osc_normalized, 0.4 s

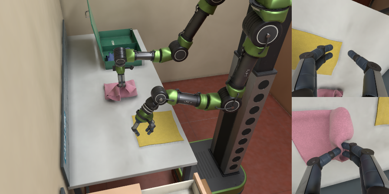R 588 -279 913, 1 18 -98, 4 98 18, 1, tips 0 -7 141, 12 11 145, -12 11 145. L 552 163 928, 5 1 -100, 98 17 5, 37, tips 0 28 146, 12 -27 147, -12 -27 147. Base. Camera 769 1068 1953, -19 -74 -65, -97 24 1

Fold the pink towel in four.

[-0.017, -0.275, -0.026, 0.101, -0.004, 0.002, 1.00, 0.000, 0.000, 0.000, 0.000, 0.000, 0.000, 0.000, 0.000, 0.000, 0.000, 0.000, 0.000, 0.000, 0.000, 0.000, 0.41, 0.000, 0.000, 0.000, 0.000, 0.000, 0.000, 0.000, 0.000, 0.000, 0.000, 0.000, 0.000]
